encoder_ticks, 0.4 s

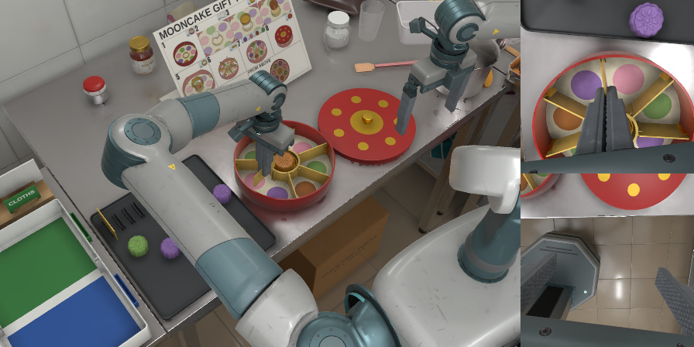R joints 109 59 -88 130 -71 97 -107, 440 -283 248, 0 0 -100, 0 -100 0, 128. L joints 103 18 -112 98 -80 71 9, 594 39 89, 0 0 -100, 92 38 0, 1. Torso joints 708. Camera -117 444 1159, 53 -29 -80, -49 -87 0
3284,2718,1049,3527,1241,3157,826,128,3219,2252,775,3163,1135,2855,2148,1,708

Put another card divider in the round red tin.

3284,2718,1049,3527,1241,3157,826,128,3208,2252,772,3160,1130,2848,2146,0,708
